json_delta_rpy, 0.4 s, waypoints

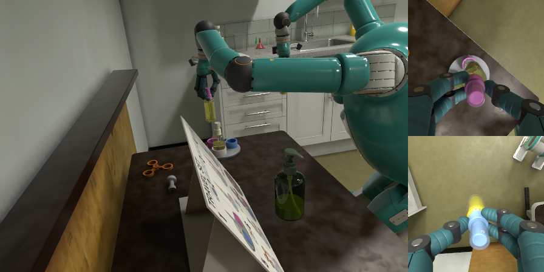R 421 -287 209, 1 -12 -99, -44 89 -11, 14, tips 0 -15 144, 12 15 146, -12 16 145. L 613 119 224, 11 -13 -99, -32 -94 9, 16, tips 0 17 145, 12 -17 147, -12 -16 146. Base. Camera 120 1100 527, 44 -81 -39, -89 -43 -11

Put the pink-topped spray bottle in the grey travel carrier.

{"right": {"position": {"x": 0.0, "y": 0.0, "z": 0.2}, "grip": 0.00, "thumb": {"thumb_x": 0.0, "thumb_y": 26.2, "thumb_z": -14.0}, "index": {"index_x": 0.0, "index_y": -21.8, "index_z": -9.9}, "middle": {"middle_x": 0.0, "middle_y": -26.7, "middle_z": -13.8}}, "left": {"position": {"x": -1.6, "y": 0.8, "z": -71.3}, "rotation": {"roll": 2.6, "pitch": -0.2, "yaw": -0.2}, "grip": 0.01, "thumb": {"thumb_x": 0.0, "thumb_y": -11.4, "thumb_z": -4.1}, "index": {"index_x": 0.0, "index_y": 12.0, "index_z": -5.0}, "middle": {"middle_x": 0.0, "middle_y": 7.0, "middle_z": -2.0}}, "base": {"forward": -0.1, "left": 0.0, "turn_left": 0.0}}
